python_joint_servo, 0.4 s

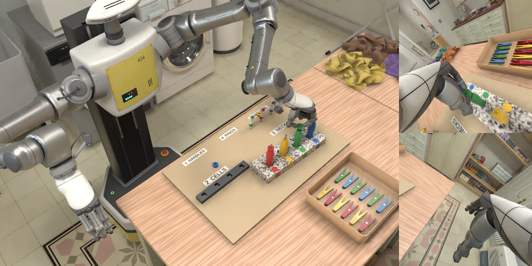R joints 47 96 -19 100 -95 82 -148, 554 -454 249, 0 0 -100, 98 -17 0, 104, tips 9 -10 133, 25 112 135, 7 113 135, -11 113 131. L joints 108 57 -107 105 73 -82 120, 718 259 146, 3 2 -100, -64 -77 -4, 8, tips 17 -31 122, 19 -64 123, 7 -47 73, -11 -45 65. Torso joints 620. Base. Camera 1128 -572 1076, -51 45 -73, 70 71 -6
right.servo_j([0.819, 1.669, -0.335, 1.754, -1.661, 1.424, -2.592])
right.gripper.move(0.104)
right.move_thumb(0.009, -0.010, 0.133)
right.move_index(0.025, 0.112, 0.135)
right.move_middle(0.007, 0.113, 0.135)
right.move_ring(-0.011, 0.113, 0.131)
left.servo_j([1.885, 1.002, -1.875, 1.833, 1.283, -1.439, 2.096])
left.gripper.move(0.008)
left.move_thumb(0.017, -0.031, 0.122)
left.move_index(0.019, -0.064, 0.123)
left.move_middle(0.007, -0.047, 0.073)
left.move_ring(-0.011, -0.045, 0.065)
torso.move(0.620)
base.move(0.000, 0.000, 0.000)

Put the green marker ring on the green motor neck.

left.servo_j([1.870, 0.998, -1.878, 1.834, 1.268, -1.432, 2.108])
left.gripper.move(0.004)
left.move_thumb(0.016, -0.034, 0.122)
left.move_index(0.019, -0.062, 0.122)
left.move_ring(-0.011, -0.044, 0.065)
